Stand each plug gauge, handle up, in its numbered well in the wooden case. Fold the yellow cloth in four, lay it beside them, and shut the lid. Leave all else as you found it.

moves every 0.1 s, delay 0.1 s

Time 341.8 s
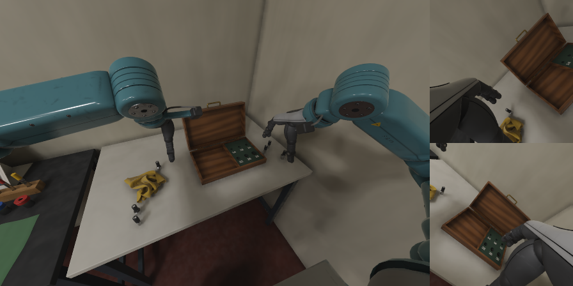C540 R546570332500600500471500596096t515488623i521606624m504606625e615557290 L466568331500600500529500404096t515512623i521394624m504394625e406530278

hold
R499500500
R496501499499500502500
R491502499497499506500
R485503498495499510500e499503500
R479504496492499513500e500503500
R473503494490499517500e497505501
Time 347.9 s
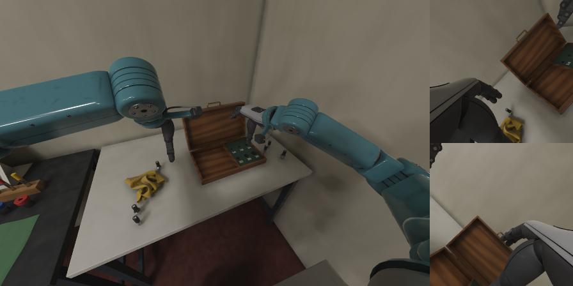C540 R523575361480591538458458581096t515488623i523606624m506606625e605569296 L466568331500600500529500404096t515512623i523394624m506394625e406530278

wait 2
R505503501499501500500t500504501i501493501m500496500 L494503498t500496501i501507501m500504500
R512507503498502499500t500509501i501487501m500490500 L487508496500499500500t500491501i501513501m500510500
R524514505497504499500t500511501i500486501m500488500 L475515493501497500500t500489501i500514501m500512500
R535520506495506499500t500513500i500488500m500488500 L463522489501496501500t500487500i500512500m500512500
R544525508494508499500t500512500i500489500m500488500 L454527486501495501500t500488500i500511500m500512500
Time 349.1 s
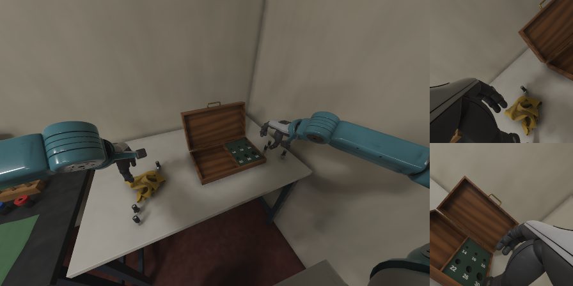C540 R557595366490596525474473593051t515513624i524579626m506581625e620557281 L431588321499600502542503409045t515484624i524425626m506423625e381541259

R552530510492509498500t500506499i500496499m500496499 L453530470501494501500t500498500m500503500
R552530510493509498500t500501500i500499500m500498500 L455529466501494501500i500502500
R553530510493509498500t500504500i500498500m500497500 L458528462501494501500t500493499i500505499m500504499
R553530510493509498500t500500501i500501500m500499500 L460527458501494501500t500499500i500501500m500501500
R552530511493509498500t500501500i500501500 L462526456501495501500t500499500i500499500
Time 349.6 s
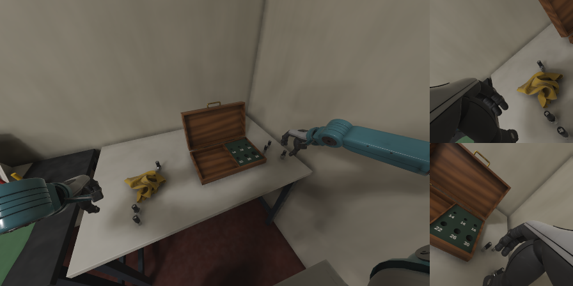C540 R586611371496599513489487599045t515516624i524576625m507577625e623551278 L406604303497600505551506414034t515478624i524430625m506429625e368548233

R551530510493509498500 L463526455501495501500
R547527509493508498500 L464526455501494501500i500499500
R540523508494507498500 L464525456501494501500
R528517506496505498500 L466523460501495500500
R517510504 L471520464500495500500
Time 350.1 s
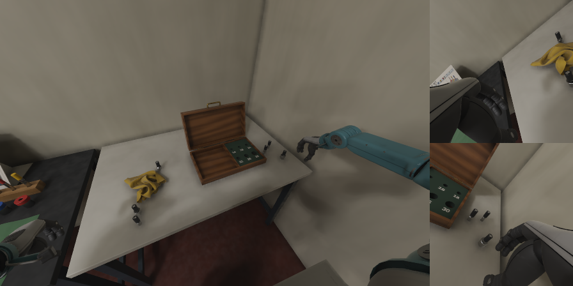C540 R610625375499600501503499600045t515517624i524577625m506577625e621559280 L387617280495600507559508420036t515478624i524428625m506428625e365547202

R508504502500501499500 L479515474
R503501501 L487509484500498501500
L493504493
hold
L500500500
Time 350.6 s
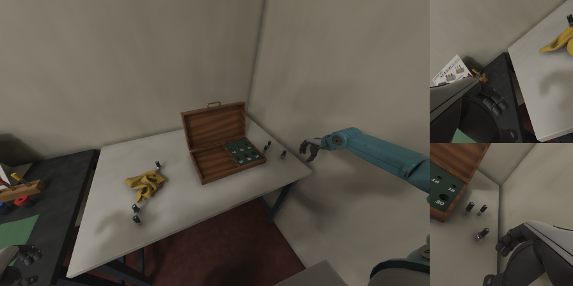C540 R613627375500600500505500600045t515517624i524577625m506577625e619561281 L378623270494600507563509423036t515478624i524428625m506428625e367543190

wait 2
B504499501
B514498505
B529496510
R499502503499500500500 B542495515
B551494518
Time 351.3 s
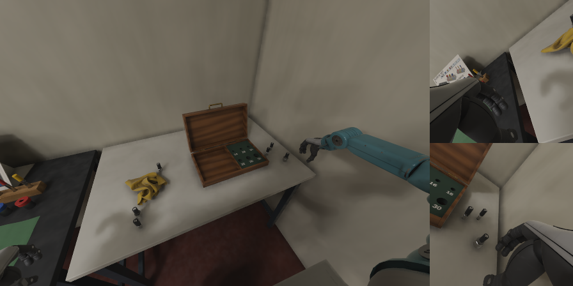C540 R613626376500600501505499600045t515517624i524577625m506577625e619561282 L378623271494600507563509423036t515478624i524428625m506428625e367543191

B555493519
B554493518
L500500500 B549494516
B539495513
B525497509
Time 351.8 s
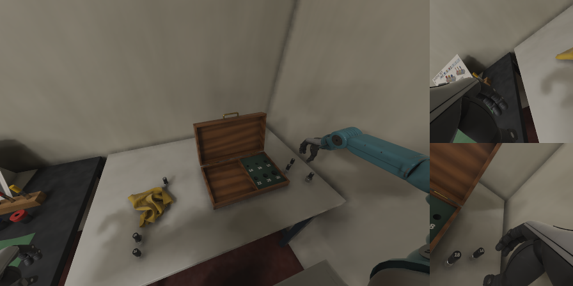C540 R613627375500600500505500600045t515517624i524577625m506577625e619561281 L378623270494600506563509423036t515478624i524428625m506428625e367543189

B510499504
hold
hold
hold
hold
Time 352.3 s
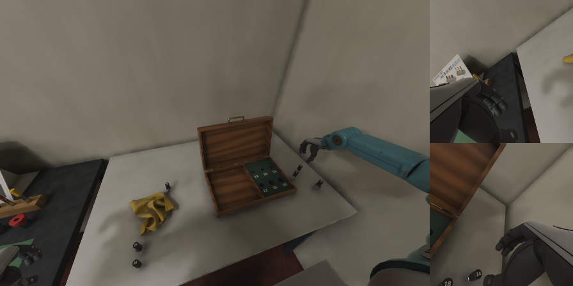C540 R613626376500600500505500600045t515517624i524577625m506577625e619561282 L378623271494600507563509423036t515478624i524428625m506428625e367543190

hold
hold
R500505499t500502500i500498500m500498500
R499512499t500508500i500492500m500493500
R499522498t500512500i500488500m500489500
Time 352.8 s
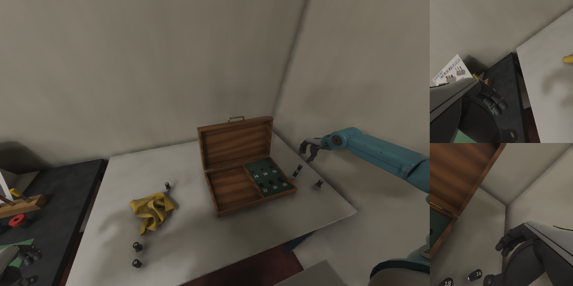C540 R613627375500600500505500600045t515517624i524577625m506577625e619561281 L378623270494600507563509423036t515478624i524428625m506428625e367543190

R499530498t500511500i500488500m500489500
R499533498t500510500i500488500m500489500
R500532499t500509500i500495500m500490500
R500525499t500503500i500494500m500495500
R500516500t500503500m500496500
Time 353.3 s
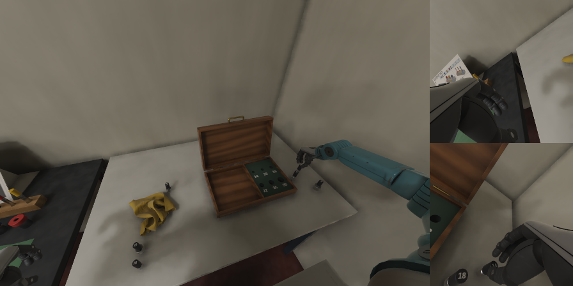C540 R613642374500600500505500600014t516532624i524561626m506561625e615569282 L378623270494600507563509423036t515478624i524428625m506428625e367543190

R500508500t500502499i500498499m500499499
Rt500507498i499498499m500497499
Rt501511496i499496498m500496498
Rt500507498i499497499m500497499
hold
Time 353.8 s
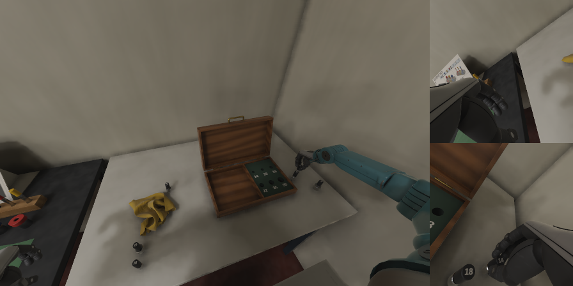C540 R613646375500600500505500600011t516534624i524559625m507560625e614572283 L378623270494600507563509423036t515478624i524428625m506428625e367543190

hold
R500493500
R500485500
R500470500
R495460499
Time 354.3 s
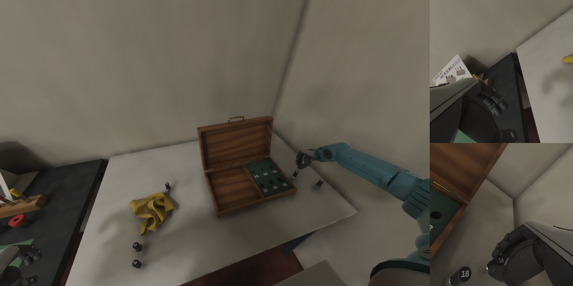C540 R612642374500600500505500600011t515533624i524559625m507560625e615570283 L378623270494600507563509423036t515478624i524428625m506428625e367543190

R480459499500497500500
R462467498500493500500t501507498m499496498
R448480497500491501500t501508498i499496499m499495498
R440493496500491501500t501509498
R437500496500490500500t501510497i499495499m500495498
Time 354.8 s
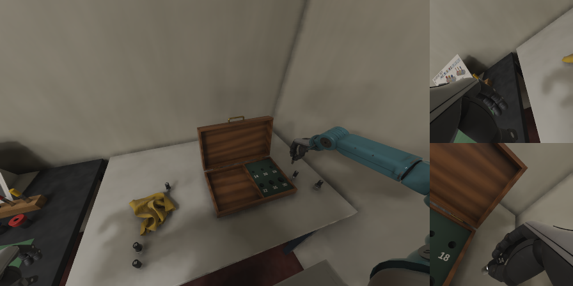C540 R595626374500600500495500600011t516533624i524559625m506559625e619562281 L378623270494600507563509423036t515478624i524428625m506428625e367543190

R438500497500490500500
R438500496499490500500t500508498
R439500496500490501500t500509497
R443501496500491501500t500506498i500497498m500496498
R451505496500492500500e479515514
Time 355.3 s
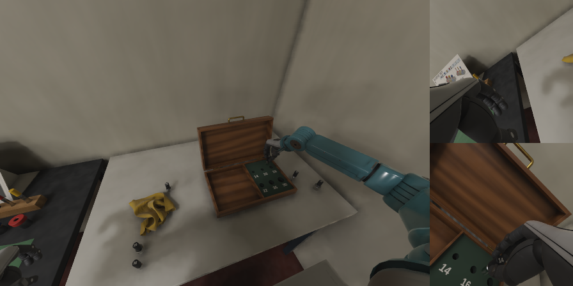C540 R563626372500600500477500597010t515533624i524559626m506559625e611572287 L378623270494600507563509423036t515478624i524428625m506428625e367543190

R466514498500494500500i500497499
R482523499
R494523500500499501500
R499518500
R500510500
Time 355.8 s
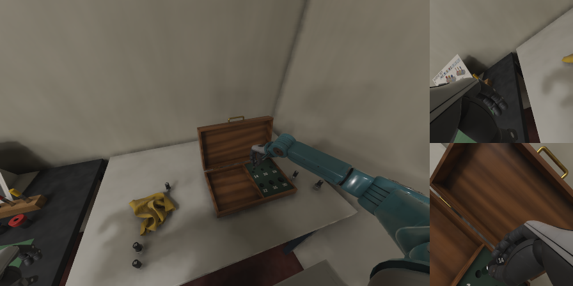C540 R550634371500600500470500596011t515533624i524558625m506559625e602580291 L378623270494600507563509423036t515478624i524428625m506428625e367543190

hold
hold
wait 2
R500504499
R500509498
R500513498
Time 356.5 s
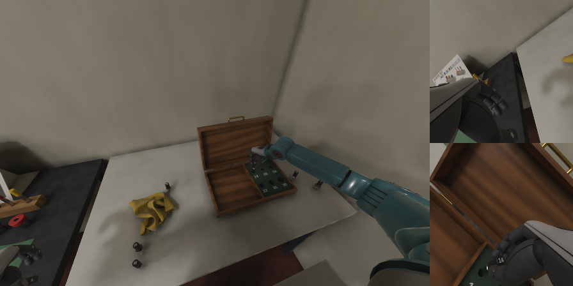C540 R550637371500600500470500596011t515533624i524558625m506559625e602581291 L378623270494600507563509423036t515478624i524428625m506428625e367543190

R501513500
R500512500
R500510500
R500507500
hold
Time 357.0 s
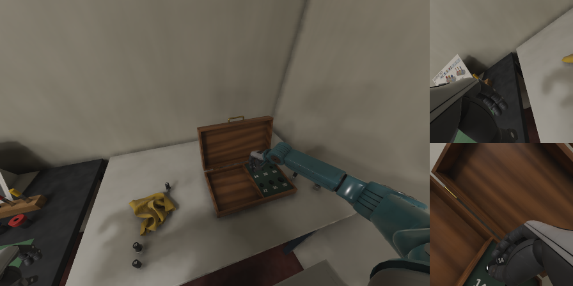C540 R550644371500600500470500596011t515533624i524558625m506559625e600584290 L378623270494600507563509423036t515478624i524428625m506428625e367543190

R500500500500500499500
hold
hold
Rt500503499i499499499m500498499
Rt501500500i500499500m500499500
Rt500499500i500501500m500501500
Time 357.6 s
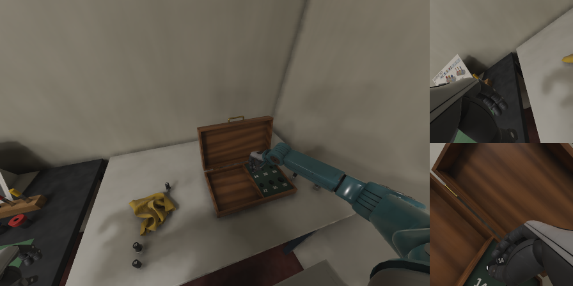C540 R550644371500600500470500596011t515533624i524558625m506559625e600584290 L378623270494600507563509423036t515478624i524428625m506428625e367543190

Rt500499500i500502500m500502500
Rt500498500i500503500m500503500
Rt500497500i500503500m500503500
Rt500492500i500510500m500509500
Rt500487500i500515500m500513500
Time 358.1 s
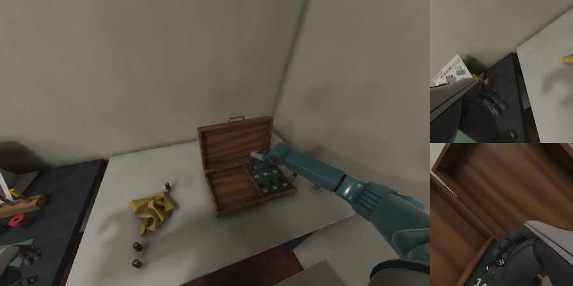C540 R550644371500600500470500596017t515530624i524561625m506562625e600584290 L378623270494600507563509423036t515478624i524428625m506428625e367543190

Ri500514500m500513500
hold
hold
Rt500498500
hold
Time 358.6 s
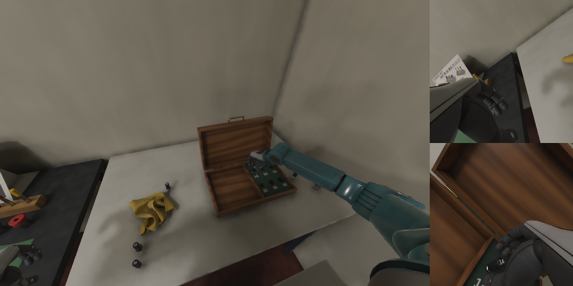C540 R550644371500600500470500596045t515517624i524577625m506577625e600584290 L378623270494600507563509423036t515478624i524428625m506428625e367543190

hold
hold
hold
hold
hold
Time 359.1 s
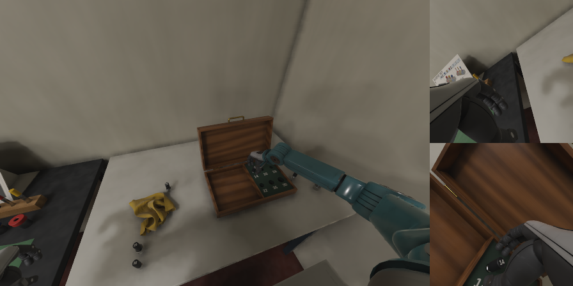C540 R550644371500600500470500596046t515516624i524577625m506577625e600584290 L378623270494600507563509423036t515478624i524428625m506428625e367543190

R500496500
R500489500
R504478500
R511467499500501500500
R526468497500503500500
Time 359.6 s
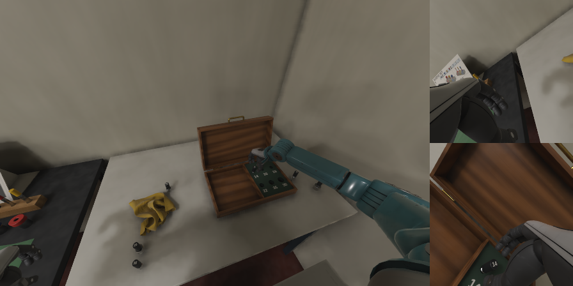C540 R551637371500600500471500596046t515516624i524577625m506577625e602582290 L378623270494600507563509423036t515478624i524428625m506428625e367543190

R546481494500505501500
R560493492499506501500
R565497492499506500500
R565498493500506500500
R563498493500506500500
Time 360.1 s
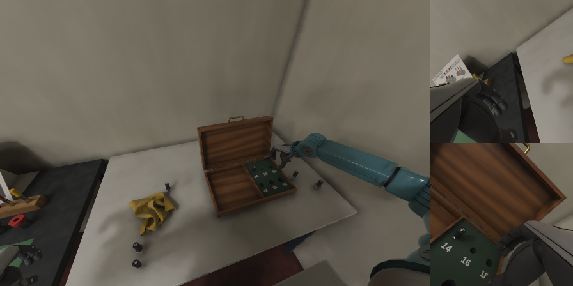C540 R578630367500600500480500598046t515516624i524577625m506577625e616568282 L378623270494600507563509423036t515478624i524428625m506428625e367543190

R558502493500505500500
R547508494500504499500
R531514496500503499500
R514516499
R503514500
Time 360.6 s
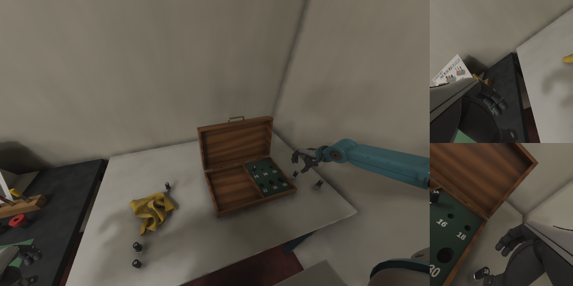C540 R602633364500600500487500599046t515516624i524577625m506577625e623555276 L378623270494600507563509423036t515478624i524428625m506428625e367543190

hold
hold
hold
R500505500t500506500i500494500m500495500
R500511500t500512500i500489500m500489500
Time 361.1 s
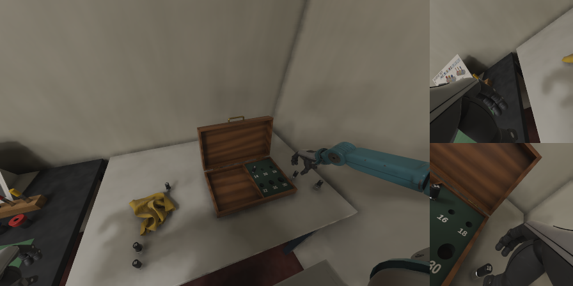C540 R602636364500600500487500599046t515516624i524577625m506577625e623558277 L378623270494600507563509423036t515478624i524428625m506428625e367543190

R500518500t500512500i500488500m500488500e496511503
R500522500t500511500i499488500m500488500
R500520500t500510500i499489500m500489500
R500514500t500508500i500494500m500495500
R500507500t500503500i500496500m500496500
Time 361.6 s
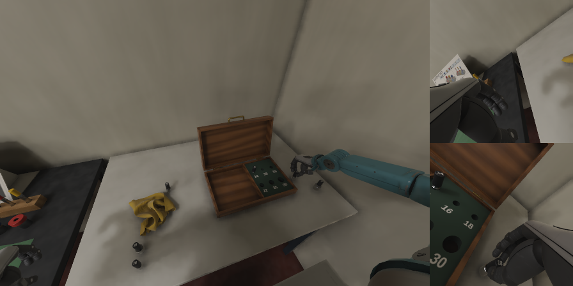C540 R602645364500600500487500599013t516532625i524560626m506560626e620563277 L378623270494600507563509423036t515478624i524428625m506428625e367543190

R500503500t500501499i500499499m500499499
Rt500505498i499497499m500496498
Rt501509496i499497498m500495497
Rm500496498
Rt500507498i500497499m500496499
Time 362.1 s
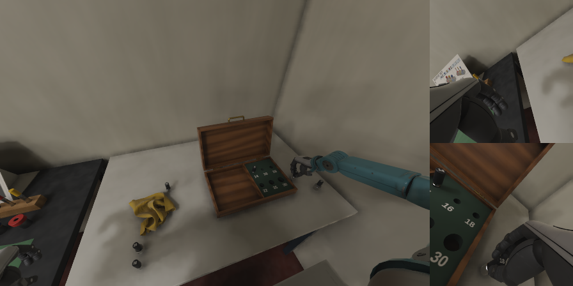C540 R602646364500600500487500599011t516533624i523558625m506559625e620565278 L378623270494600507563509423036t515478624i524428625m506428625e367543190

Rt500506499
hold
hold
hold
R500495500
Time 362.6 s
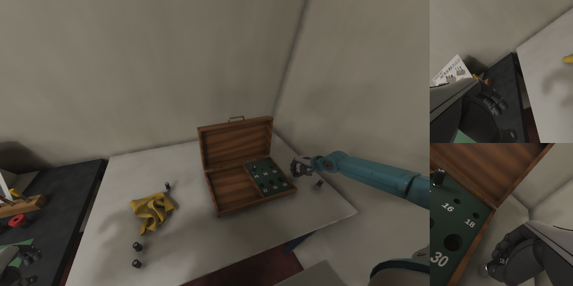C540 R602646364500600500487500599011t516533624i524557625m507559625e620565278 L378623270494600507563509423036t515478624i524428625m506428625e367543190

R500487500
R500474500
R498464501
R487459507
R474462515t500508498m499495498
